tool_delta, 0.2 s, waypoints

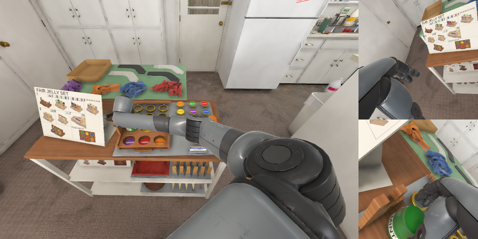R -292 577 549, 3 100 0, -36 0 93, 77, tips 17 0 124, 28 93 125, 6 93 125, -13 40 66. L -554 247 -19, 0 100 0, 57 0 -82, 96, tips 17 13 122, 29 -106 123, 6 -107 125, -18 -107 121. Base. Head -35 46. Camera 691, 0 72 69, 100 0 0

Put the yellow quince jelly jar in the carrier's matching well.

R486497469500500500500t500500500i500500500m500501500r500500500 L500500500 B500500500 E500500
